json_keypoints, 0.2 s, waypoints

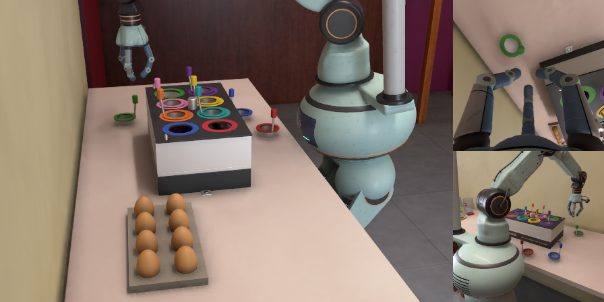R 536 -208 172, -1 0 -100, -62 78 1, 29, tips 0 -23 147, 20 11 146, -19 11 147. Base. Camera 584 1468 655, -17 -90 -41, -98 19 -1
{"arm": {"points": [537.1, -208.5, 292.0, 551.3, -227.4, 171.8, 520.6, -188.9, 172.2], "thumb": [0.0, -23.0, 147.0], "index": [19.7, 11.1, 146.2], "middle": [-19.5, 11.0, 147.0]}, "base": [0.0, 0.0, 0.000]}

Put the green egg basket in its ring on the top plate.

{"arm": {"points": [542.3, -236.8, 261.4, 558.3, -254.4, 141.3, 524.6, -218.9, 141.6], "thumb": [0.0, -22.5, 146.5], "index": [19.5, 10.9, 146.3], "middle": [-19.9, 11.0, 146.2]}, "base": [-0.2, -0.1, 0.000]}
